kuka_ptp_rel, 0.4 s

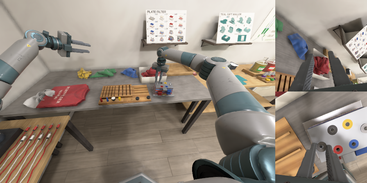R joints 92 43 -93 64 -88 88 70, 739 -422 131, 0 0 -100, -76 -65 0, 23. L joints 87 27 -61 61 -78 49 -136, 906 92 416, 57 -74 -35, -3 -45 89, 34. Torso joints 679. Base. Head -18 41. Camera 138 -27 612, 72 -24 -66, -31 -95 0

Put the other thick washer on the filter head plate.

R: PTP_REL {A1 -0.43, A2 0.21, A3 -0.06, A4 0.88, A5 -0.16, A6 -0.48, A7 0.68}
R: GRIP(20.8)
